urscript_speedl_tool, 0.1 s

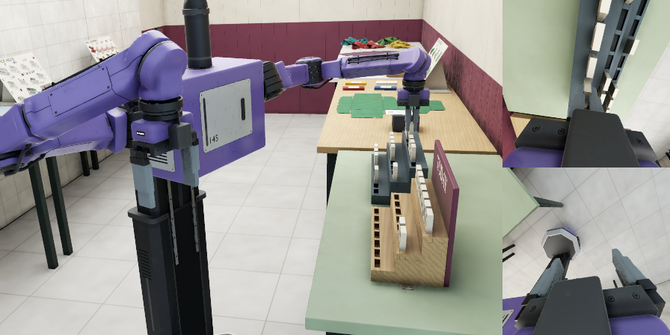R -148 318 786, 0 100 0, -58 0 -81, 94. L 500 463 1600, 1 100 0, -98 1 22, 11. Base. Camera 648, -1 34 94, 100 4 0

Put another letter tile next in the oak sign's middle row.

speedl(in_tool([0.000, 0.000, 0.000, 0.00, 0.00, 0.00]), a=5) # right
rq_move(0) # right
speedl(in_tool([0.128, 0.016, -0.177, 0.00, 0.00, 0.00]), a=5) # left
rq_move(255) # left
set_base([0.000, 0.000, 0.00])
